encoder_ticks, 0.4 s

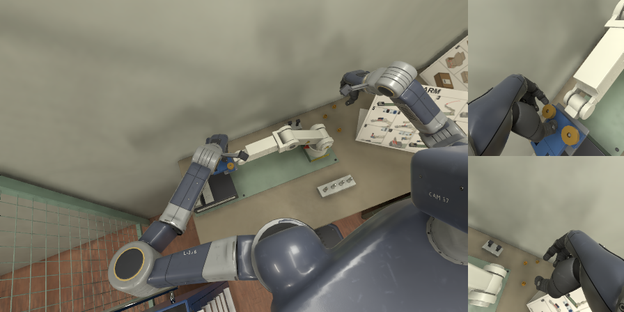R joints 48 51 -59 118 29 -105 42, 474 -216 363, 1 0 -100, 99 -17 1, 19, tips 14 23 124, 15 71 126, 7 43 74, -9 40 66, -22 39 59. L joints 71 88 -106 108 69 -41 24, 475 249 282, -1 0 -100, -93 38 1, 18, tips 15 -24 124, 15 -71 125, 6 -43 74, -10 -41 66, -21 -39 59. Torso joints 707. Base. Camera 98 245 1065, 41 -3 -91, -34 -93 -13
2593,2626,1371,3389,2373,853,2526,19,14,23,124,15,71,126,7,43,74,-9,40,66,-22,39,59,2859,3053,841,3279,2833,1587,2321,18,15,-24,124,15,-71,125,6,-43,74,-10,-41,66,-21,-39,59,707,0,0,2048

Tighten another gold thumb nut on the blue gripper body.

2593,2626,1371,3388,2373,854,2526,19,15,23,124,15,71,126,6,43,74,-9,40,65,-21,39,59,2771,2954,891,3346,2504,1236,2904,18,15,-24,124,15,-70,125,6,-43,74,-10,-41,66,-21,-39,59,707,0,0,2048
